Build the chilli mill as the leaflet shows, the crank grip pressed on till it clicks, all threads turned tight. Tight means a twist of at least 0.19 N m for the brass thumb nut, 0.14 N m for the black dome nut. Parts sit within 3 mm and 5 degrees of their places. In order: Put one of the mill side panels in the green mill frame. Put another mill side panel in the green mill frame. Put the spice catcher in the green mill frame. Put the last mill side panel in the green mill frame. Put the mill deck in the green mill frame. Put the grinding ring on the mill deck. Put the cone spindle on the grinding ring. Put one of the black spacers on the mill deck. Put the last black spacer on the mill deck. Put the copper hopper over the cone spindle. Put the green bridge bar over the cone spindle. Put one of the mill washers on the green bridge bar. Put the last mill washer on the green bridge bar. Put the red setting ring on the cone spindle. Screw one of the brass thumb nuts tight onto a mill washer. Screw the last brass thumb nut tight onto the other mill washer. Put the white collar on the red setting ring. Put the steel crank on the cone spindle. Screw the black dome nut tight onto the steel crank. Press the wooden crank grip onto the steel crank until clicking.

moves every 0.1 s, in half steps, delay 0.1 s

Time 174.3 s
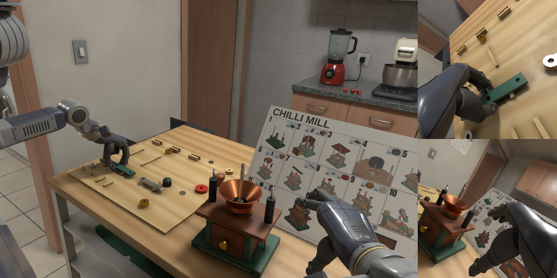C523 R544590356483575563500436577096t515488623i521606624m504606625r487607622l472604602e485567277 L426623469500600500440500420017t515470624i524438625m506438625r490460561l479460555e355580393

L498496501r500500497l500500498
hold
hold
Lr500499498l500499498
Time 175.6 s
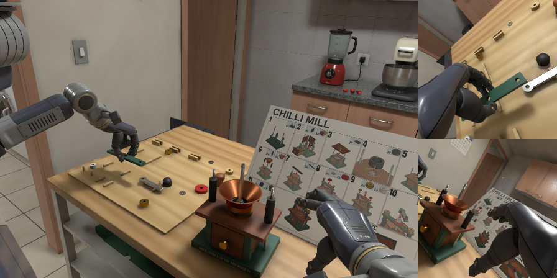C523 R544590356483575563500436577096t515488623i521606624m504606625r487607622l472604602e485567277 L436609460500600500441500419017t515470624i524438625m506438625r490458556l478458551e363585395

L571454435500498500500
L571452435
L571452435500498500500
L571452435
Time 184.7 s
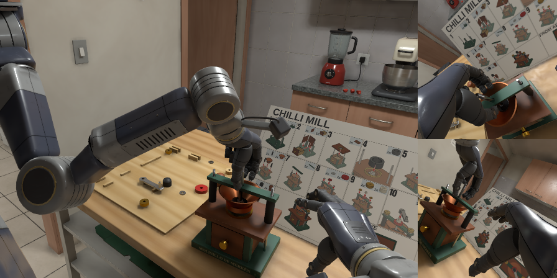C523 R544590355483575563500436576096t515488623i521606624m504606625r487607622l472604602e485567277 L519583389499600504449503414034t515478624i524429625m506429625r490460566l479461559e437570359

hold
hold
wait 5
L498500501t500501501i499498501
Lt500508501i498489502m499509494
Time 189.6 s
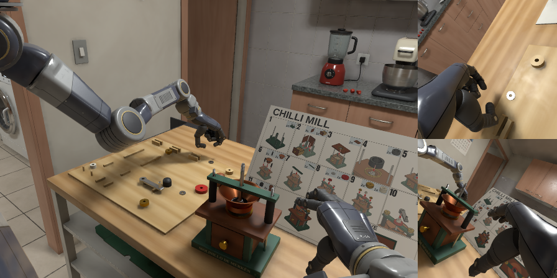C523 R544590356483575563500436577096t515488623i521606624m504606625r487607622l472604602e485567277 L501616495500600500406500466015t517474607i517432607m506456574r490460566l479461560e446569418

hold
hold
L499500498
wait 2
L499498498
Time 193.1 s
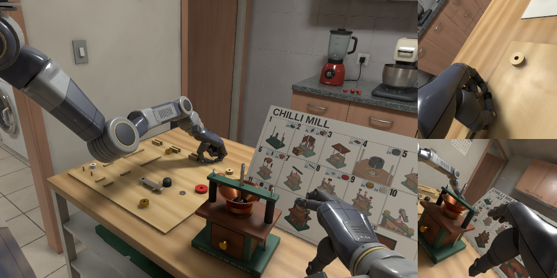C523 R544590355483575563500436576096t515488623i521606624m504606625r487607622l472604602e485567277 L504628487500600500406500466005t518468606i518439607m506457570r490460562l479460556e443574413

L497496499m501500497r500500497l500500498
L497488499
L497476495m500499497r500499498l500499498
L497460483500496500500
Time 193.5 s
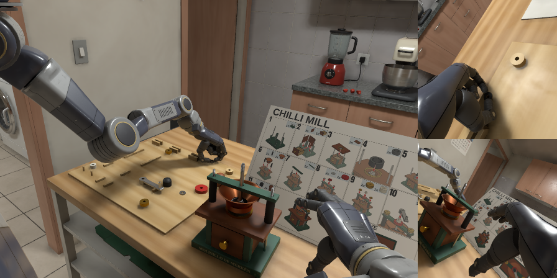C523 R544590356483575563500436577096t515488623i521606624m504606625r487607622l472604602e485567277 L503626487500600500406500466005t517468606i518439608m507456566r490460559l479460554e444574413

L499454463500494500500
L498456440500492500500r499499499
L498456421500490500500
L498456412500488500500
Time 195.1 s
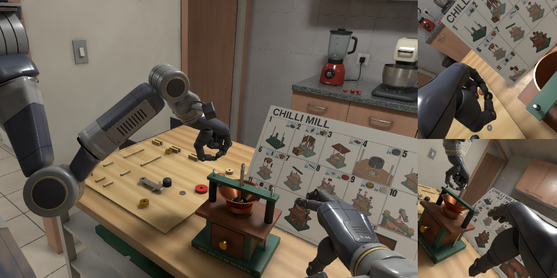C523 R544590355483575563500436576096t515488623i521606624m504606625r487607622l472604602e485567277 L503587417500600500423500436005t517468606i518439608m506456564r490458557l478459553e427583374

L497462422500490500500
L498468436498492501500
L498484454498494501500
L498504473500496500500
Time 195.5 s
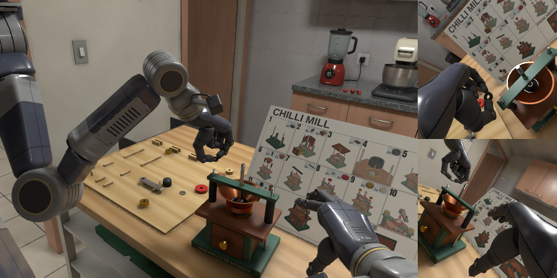C523 R544590355483575563500436576096t515488623i521606624m504606625r487607622l472604602e485567277 L503579401500600500427501431005t517468606i518439608m506456564r490458557l478459553e427580367

L497510488500498500500
hold
hold
hold
hold
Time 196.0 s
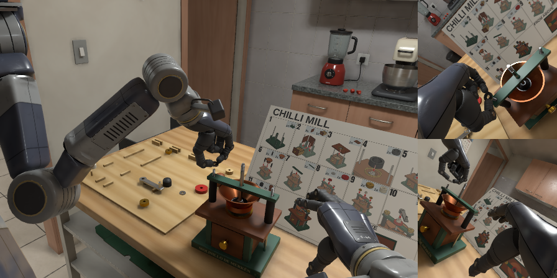C523 R544590355483575563500436576096t515488623i521606624m504606625r487607622l472604602e485567277 L503581398500600501429501430005t517468606i518439608m506456564r490458557l478459553e426580366

hold
L498500504
hold
L497500502
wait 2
L496500500
L496504500498498497500
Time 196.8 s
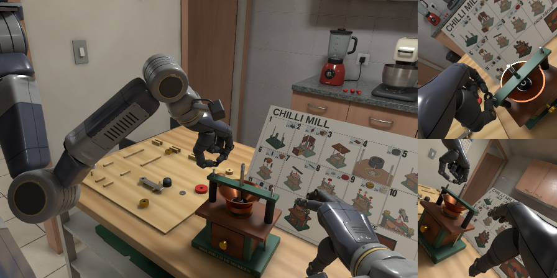C523 R544590355483575563500436576096t515488623i521606624m504606625r487607622l472604602e485567277 L503581398500600500428500430005t517468606i518439608m506456564r490458557l478459553e426580366

L497508502
L498508501496500498500
L497508499
L497508499
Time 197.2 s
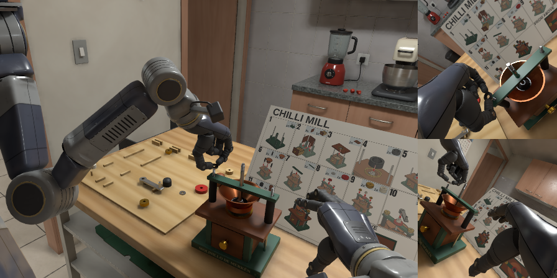C523 R544590355483575563500436576096t515488623i521606624m504606625r487607622l472604602e485567277 L503582398502600499429501429005t517468606i518439608m506456564r490458557l478459553e425581367

L498508501
L497508502
L497510502
L498510501e493502497
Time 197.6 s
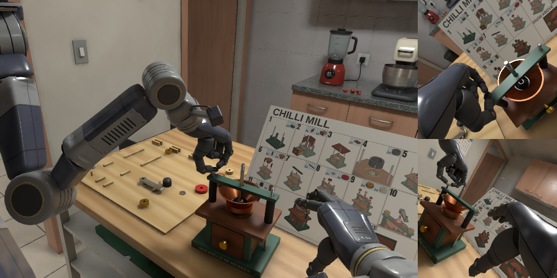C523 R544590355483575563500436576096t515488623i521606624m504606625r487607622l472604602e485567277 L503584398502600498429500430005t517468606i518439608m506456564r490458557l478459553e423582368

L497510499
L496508500
L497508502
hold
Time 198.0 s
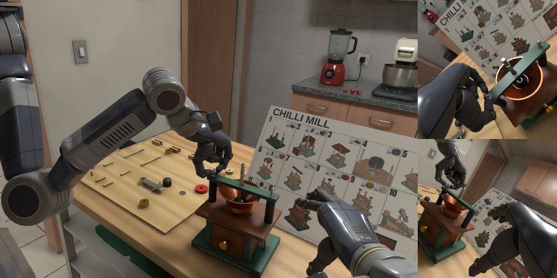C523 R544590355483575563500436576096t515488623i521606624m504606625r487607622l472604602e485567277 L503587398502600498429500430005t517468606i518439608m506456564r490458557l478459553e422583368

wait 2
Lt500499499i500502499
Lt501500500i500501500
Lt500502500i500498500
Lt500504501i500497500
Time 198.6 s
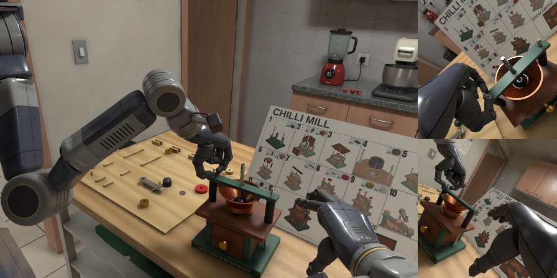C523 R544590355483575563500436576096t515488623i521606624m504606625r487607622l472604602e485567277 L503587398502600498429500430005t517468606i518439608m506456564r490458557l478459553e422583368

Lt499505500i499494500m500500501r500500501l500500501
Lm500501505r500500503l501502502
Lm500500506r500501503l501502503
Lt500501500m500500506l501502503
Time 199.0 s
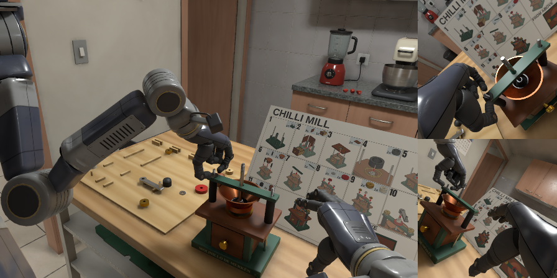C523 R544590355483575563500436576096t515488623i521606624m504606625r487607622l472604602e485567277 L503587398502600498429500430012t517473606i517434608m506456566r490459559l478460553e422583368

Lm500500505r500502504l501501503
Ll500500502
Ll500500502
Lm500500501r500500502
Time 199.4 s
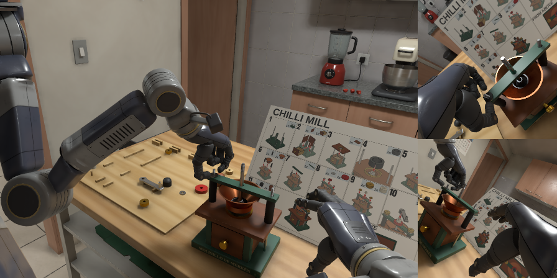C523 R544590355483575563500436576096t515488623i521606624m504606625r487607622l472604602e485567277 L503587398502600498429500430014t517473606i517433608m506456573r490460562l479462557e422583368

Ll500500502
L495490503
L494474506r500499501
L490476513500496500500t500501500i500498500r500499501
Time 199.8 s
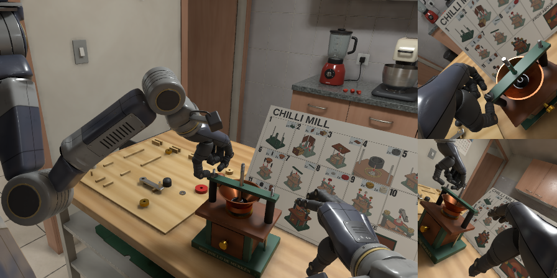C523 R544590355483575563500436576096t515488623i521606624m504606625r487607622l472604602e485567277 L503587398502600498429500430014t517474606i517433608m506456574r490461565l478462559e422583368

L482494525500494500500l501499500
L475516539500492500500i500499500
L466534551500492500500
L462544561500490500500
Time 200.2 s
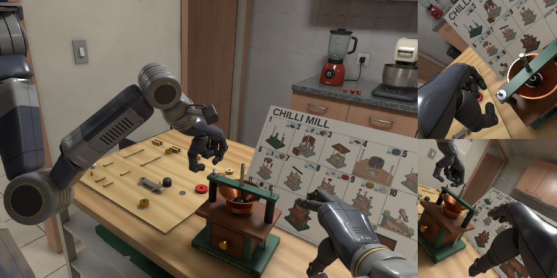C523 R544590355483575564500436576096t515488623i521606624m504606625r487607622l472604602e485567277 L500585403502600499432500427015t517474606i517431608m506456574r490460566l479461559e422583369

L459550567500488500500
L456552569500488500500
L456552569503490501500
L458552568503488501500
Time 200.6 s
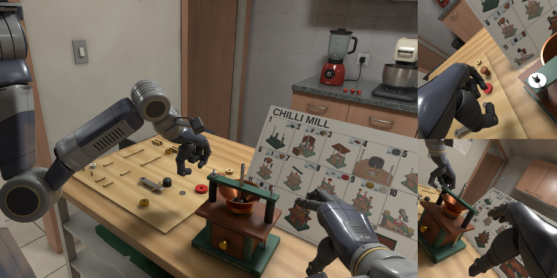C523 R544590355483575563500436576096t515488623i521606624m504606625r487607622l472604602e485567277 L491596418502600499438500421015t517474606i517432608m506456574r490460566l479461559e412589378

L455554568500488500500
L456552567500488500500
L461548562501490502500
L466540551501492502500
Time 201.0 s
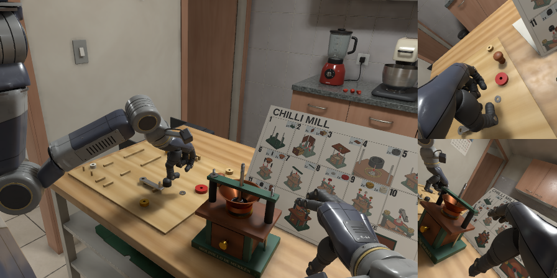C523 R544590355483575563500436576096t515488623i521606624m504606625r487607622l472604602e485567277 L481610434501600500446500416015t517474606i517432608m506456574r490460566l479461559e400592388

L473530540500492500500
L484518524
L492506510
hold
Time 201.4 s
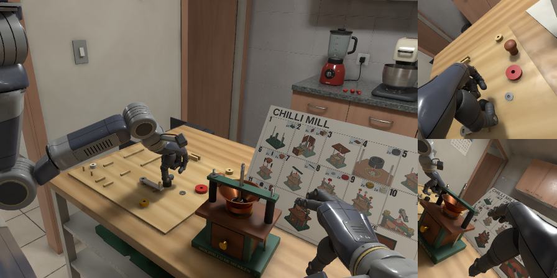C523 R544590356483575563500436577096t515488623i521606624m504606625r487607622l472604602e485567277 L477615442501600500450500414015t517474606i517432608m506456574r490460566l479461559e394593392

hold
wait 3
L499500498
hold
L499498498
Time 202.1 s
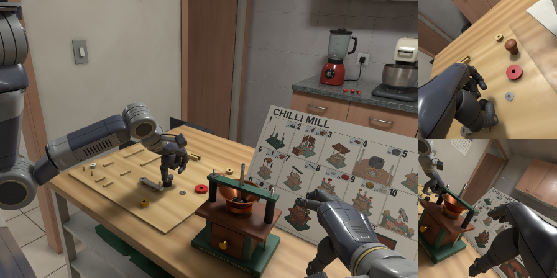C523 R544590355483575563500436576096t515488623i521606624m504606625r487607622l472604602e485567277 L476616442501600500450500414015t517474606i517432608m506456574r490460566l479461559e394593392

hold
hold
L511520491
L523540484
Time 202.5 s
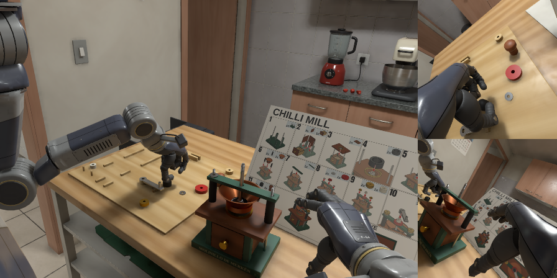C523 R544590355483575563500436576096t515488623i521606624m504606625r487607622l472604602e485567277 L477615442501600500450500414015t517474606i517432608m506456574r490460566l479461559e394593392

L524544485
L517540490500498500500
L507532493
L501522497500500500500
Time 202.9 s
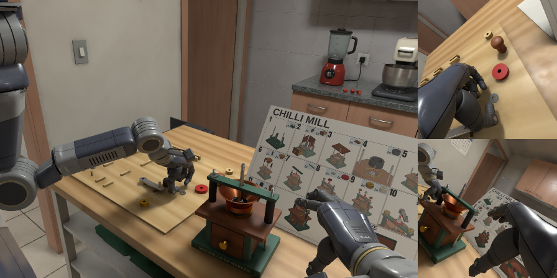C523 R544590355483575563500436576096t515488623i521606624m504606625r487607622l472604602e485567277 L481624439500600500450500414015t517474606i517432608m506456574r490460566l479461559e395593392

L497512499
hold
hold
hold
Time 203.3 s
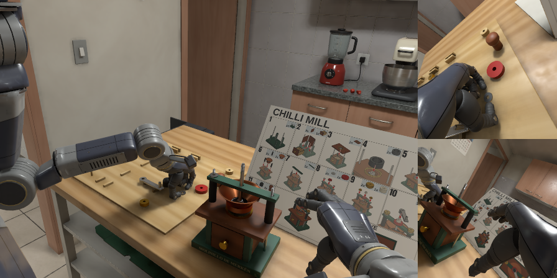C523 R544590355483575563500436576096t515488623i521606624m504606625r487607622l472604602e485567277 L482628438500600500450500413015t517474606i517432607m506456574r490460566l479461559e394593392

hold
Lt500496500i500504501
Lt500495500
Li501505500
L497502499i501505500
Li501505500
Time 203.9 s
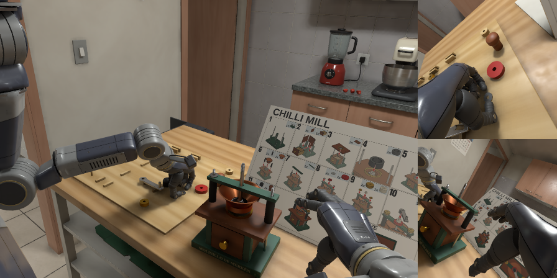C523 R544590355483575563500436576096t515488623i521606624m504606625r487607622l472604602e485567277 L482628438500600500450500413009t517470607i518435608m506456574r490460566l479461559e394593392

Lt500499500i500504500
Lt501497500i500504500
Lt501501500i499500500
Lt501498499i500502499m500500499r500500499l500500499
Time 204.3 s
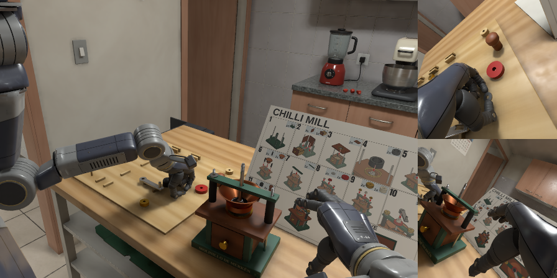C523 R544590355483575563500436576096t515488623i521606624m504606625r487607622l472604602e485567277 L482628438500600500450500413006t517469606i518439607m506456574r490460566l479461559e394593392

Lt501497498i501503498m500500497r500500497l500500497
Li501504499
Lt500497499m500500497r500500497
Lm500500497r500500497l501500498
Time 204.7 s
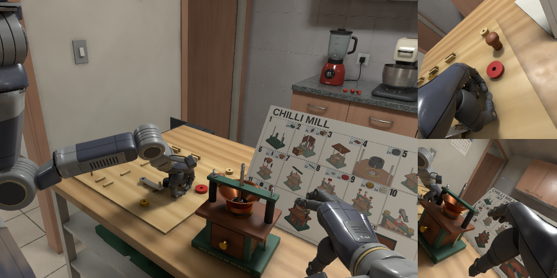C523 R544590355483575563500436576096t515488623i521606624m504606625r487607622l472604602e485567277 L482628438500600500450500413006t518468606i518439607m506456571r490460563l479461557e394593392

Lm500500497l501499498
Lm500500497r500500497l500499498
L498498501m500500497l500500498
L498492501
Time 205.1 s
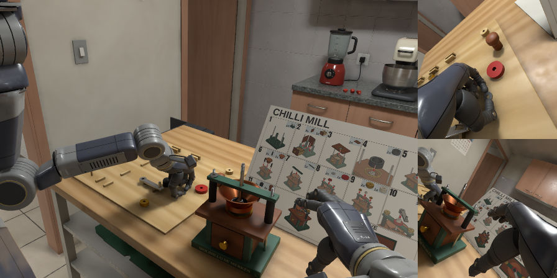C523 R544590355483575563500436576096t515488623i521606624m504606625r487607622l472604602e485567277 L482627438500600500450500413005t518468606i518439608m506456568r490460561l479460555e394593392

L497480499m500499498r500499498l500499498
L499462498t499496498i501505498m500499498
L503444493500502500500
L511426484500504500500r500498499
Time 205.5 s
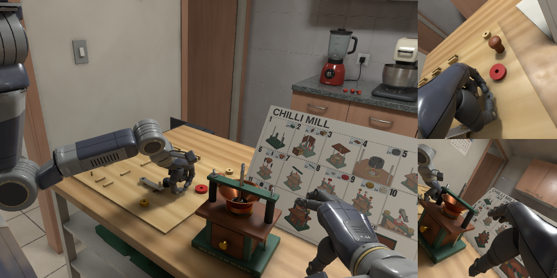C523 R544590356483575563500436577096t515488623i521606624m504606625r487607622l472604602e485567277 L482623438500600500450500413005t518468606i519440608m506455565r490459558l478459552e396593391

L521416473500506500500
L533418461501506502500
L542424450501506502500
L549432442500508500500
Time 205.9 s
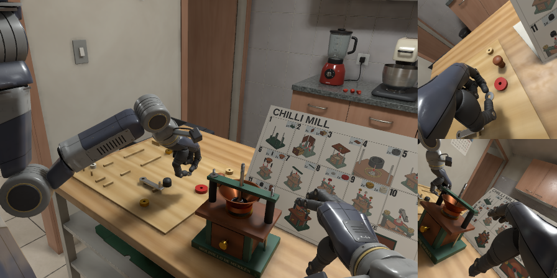C523 R544590355483575563500436576096t515488623i521606624m504606625r487607622l472604602e485567277 L487606432500600500447500415005t517468606i519440608m506455564r490457557l478459552e409591383

L553438437500508500500e568468454
L555440436500506500500e565464453
L555442436500506500500e562462460
L555442436500508500500e558460464
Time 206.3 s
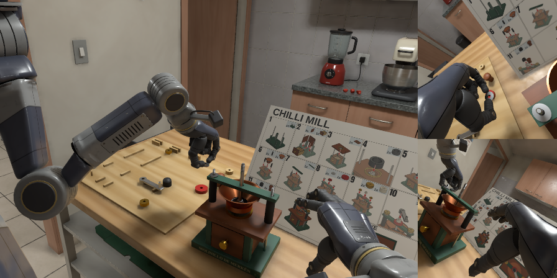C523 R544590355483575563500436576096t515488623i521606624m504606625r487607622l472604602e485567277 L499591419500600500442500418005t517468606i519440608m506455564r490457557l478459552e424584374

L555442436500508500500e555456466
L555442436500508500500e553452468
L555442436499508498500
L555442436499506498500
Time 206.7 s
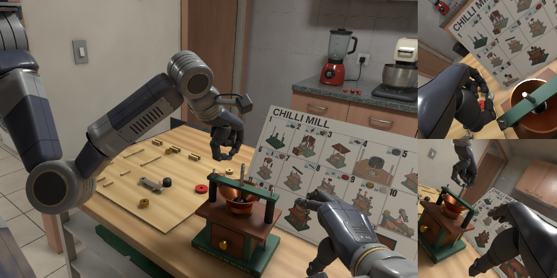C523 R544590355483575563500436576096t515488623i521606624m504606625r487607622l472604602e485567277 L512579404499600501438500422005t517468606i519440608m506455564r490457557l478459552e436574366

L554442439499506498500
L552452440500508500500
L549468442500508500500
L539498453499508498500
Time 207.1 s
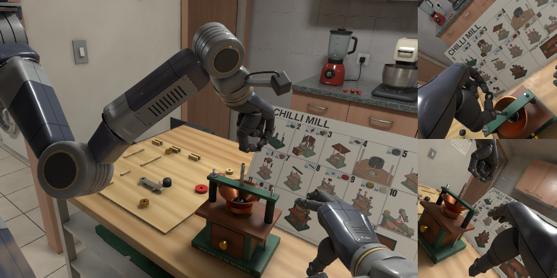C523 R544590355483575563500436576096t515488623i521606624m504606625r487607622l472604602e485567277 L525567390499600501434500425005t517468606i519440608m506455564r490457557l478459552e446563360

L530526465499506498500
L518548480499504498500
L508560490500504500500
L500558496
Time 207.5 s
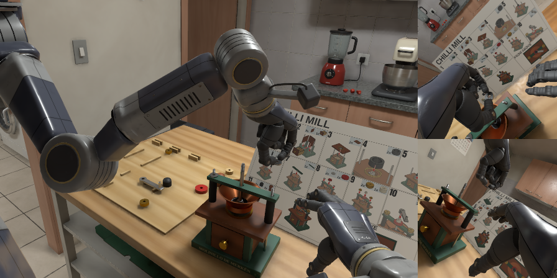C523 R544590355483575563500436576096t515488623i521606624m504606625r487607622l472604602e485567277 L532569382499600501430500428005t517468606i519440608m506455564r490457557l478459552e447561360

L497546499499502498500
L497526502
hold
hold
